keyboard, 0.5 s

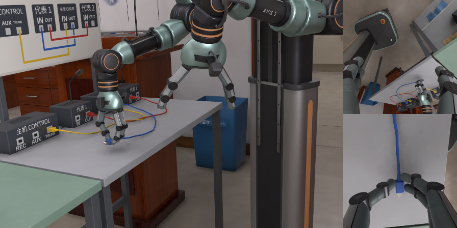R -202 374 1152, -2 100 -4, 84 -1 -55, 11, tips 0 -16 145, 12 9 146, -12 15 146. L 44 195 820, -13 93 34, -98 -7 -19, 126, tips 0 75 145, 12 -74 147, -12 -74 147. Base. Camera 1194, -1 26 97, 100 6 0

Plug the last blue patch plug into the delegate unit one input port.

R> a39 r45 w99 k2 e34 l3 x11 thumb 0 17 -11 index 0 -14 -8 middle 0 -15 -8
